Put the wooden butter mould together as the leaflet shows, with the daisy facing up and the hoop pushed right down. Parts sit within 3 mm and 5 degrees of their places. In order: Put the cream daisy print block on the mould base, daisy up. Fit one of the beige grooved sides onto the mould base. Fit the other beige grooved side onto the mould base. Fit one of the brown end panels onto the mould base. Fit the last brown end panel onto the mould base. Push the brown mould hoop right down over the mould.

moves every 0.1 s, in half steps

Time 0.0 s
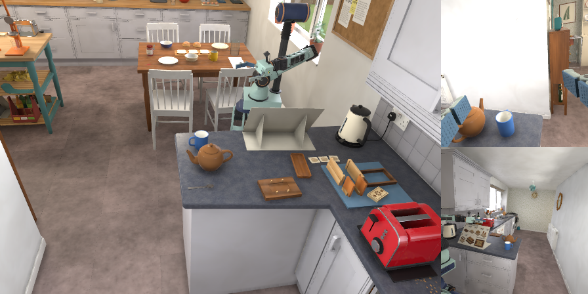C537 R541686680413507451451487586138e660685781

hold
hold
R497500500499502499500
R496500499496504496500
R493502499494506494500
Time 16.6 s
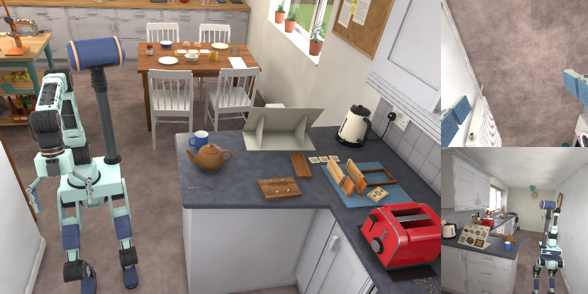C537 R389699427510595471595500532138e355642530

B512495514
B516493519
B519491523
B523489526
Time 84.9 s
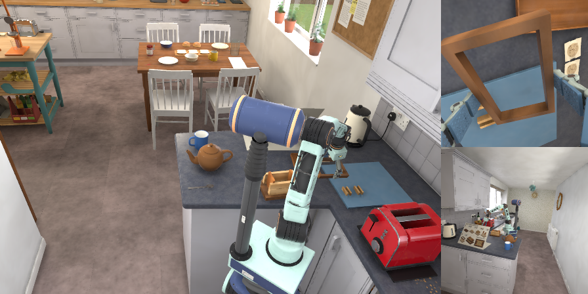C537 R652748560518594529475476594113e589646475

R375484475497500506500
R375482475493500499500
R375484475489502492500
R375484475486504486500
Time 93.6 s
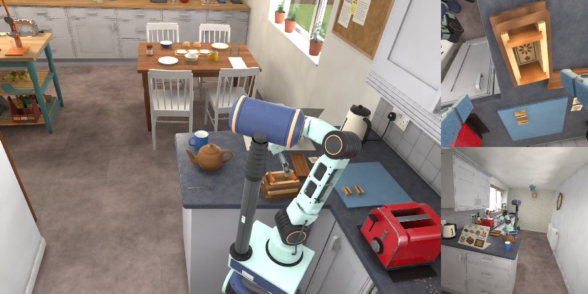C537 R584731536539592509477500597134e605646459

done
